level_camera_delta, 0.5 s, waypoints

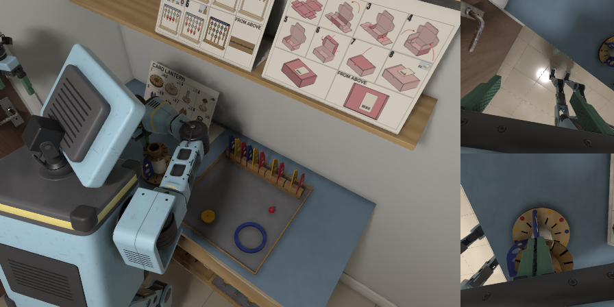R -358 1002 907, 0 100 0, 59 0 81, 3. L -747 694 888, -1 100 0, 97 1 -26, 110. Base. Camera 1157, 0 76 65, 100 0 0

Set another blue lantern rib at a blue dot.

R500502500500500500510 L500500501 B500500500
